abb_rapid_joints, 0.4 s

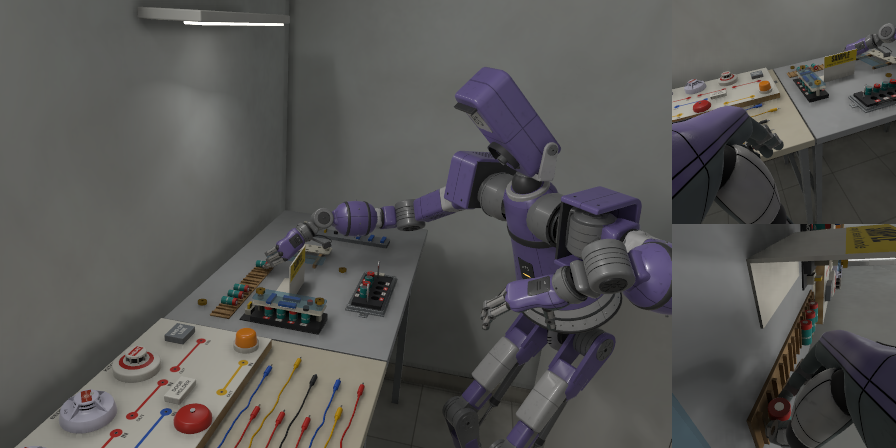R joints 34 56 3 76 83 -34 -97, 569 -552 846, 61 -50 -62, 63 77 0, 7, tips 15 31 124, 16 64 125, 7 43 70, -10 41 62. L joints 112 96 -70 115 130 -73 -14, 361 297 1062, -27 -32 -91, -76 65 0, 96, tips 15 12 123, 21 -106 124, 4 -106 125, -13 -107 122. Torso joints 400. Base. Camera 1104 975 1582, -42 -84 -35, -90 43 5
T_ROB_R: MoveAbsJ [34.1,56.3,3.2,76.3,83.0,-34.3,-97.3], vmax, fine, tool0;
T_ROB_R: g_MoveTo 7.2;
T_ROB_R: Set_thumb [15.3,31.4,124.1];
T_ROB_R: Set_index [16.0,64.0,125.0];
T_ROB_R: Set_middle [6.7,43.3,70.5];
T_ROB_R: Set_ring [-9.8,40.7,62.3];
T_ROB_L: MoveAbsJ [111.6,96.0,-70.1,114.9,129.7,-72.8,-13.8], vmax, fine, tool0;
T_ROB_L: g_MoveTo 96.0;
T_ROB_L: Set_thumb [15.0,12.0,123.1];
T_ROB_L: Set_index [21.1,-105.7,124.2];
T_ROB_L: Set_middle [4.0,-106.2,125.3];
T_ROB_L: Set_ring [-12.5,-106.9,121.5];
Set_torso [400.0];
Set_base [0.0,0.0,0.0];

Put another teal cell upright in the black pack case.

T_ROB_R: MoveAbsJ [36.5,64.7,5.8,79.6,94.6,-51.4,-100.4], vmax, fine, tool0;
T_ROB_R: g_MoveTo 0.0;
T_ROB_R: Set_thumb [16.1,38.4,121.9];
T_ROB_R: Set_index [16.9,56.1,123.0];
T_ROB_R: Set_middle [6.8,43.4,65.5];
T_ROB_R: Set_ring [-9.8,41.3,58.0];
